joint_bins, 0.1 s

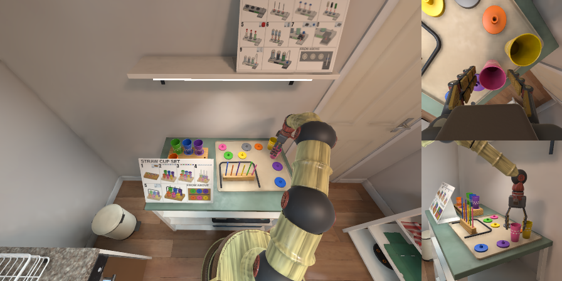R joints 24 42 23 60 0 55 -71, 704 -294 92, -1 0 -100, 74 -67 -1, 80. Torso joints 276. Base. Camera 60 188 916, 67 0 -75, 1 -100 0

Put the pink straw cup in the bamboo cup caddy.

128 128 128 128 128 128 128 99 128 128 128 128
